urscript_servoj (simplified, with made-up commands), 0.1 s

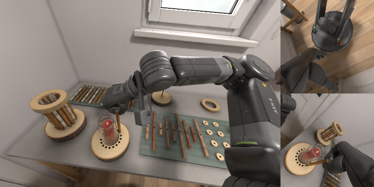R joints 120 49 -87 132 86 -63 26, 398 -72 974, 19 -6 -98, 50 87 4, 0, tips 15 36 124, 16 58 125, 6 45 63, -10 43 56, -22 42 51. L joints 12 62 -43 138 51 -85 -54, 220 262 639, 16 45 -88, 38 79 48, 96, tips 15 12 123, 21 -106 124, 4 -106 125, -13 -107 122, -28 -104 102. Torso joints 180. Base. Head -24 32. Camera 158 -36 1270, 67 -35 -65, -40 -91 7
right: servoj([2.0989, 0.8501, -1.5205, 2.3017, 1.4972, -1.0975, 0.4595])
right: rq_move(254)
right: set_thumb([0.015, 0.036, 0.124])
right: set_index([0.016, 0.058, 0.125])
right: set_middle([0.006, 0.045, 0.063])
right: set_ring([-0.010, 0.043, 0.056])
right: set_little([-0.022, 0.042, 0.051])
left: servoj([0.2105, 1.0792, -0.7481, 2.4014, 0.8840, -1.4860, -0.9446])
left: rq_move(0)
left: set_thumb([0.015, 0.012, 0.123])
left: set_index([0.021, -0.106, 0.124])
left: set_middle([0.004, -0.106, 0.125])
left: set_ring([-0.013, -0.107, 0.122])
left: set_little([-0.028, -0.104, 0.102])
set_torso([0.180])
set_base([0.000, 0.000, 0.0000])
set_head([-0.4231, 0.5577])

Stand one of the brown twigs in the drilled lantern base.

right: servoj([2.0948, 0.8489, -1.5231, 2.3025, 1.4898, -1.0952, 0.4620])
right: rq_move(255)
right: set_thumb([0.017, 0.048, 0.120])
right: set_index([0.018, 0.048, 0.121])
right: set_little([-0.021, 0.041, 0.051])
set_base([0.000, 0.000, -0.0001])
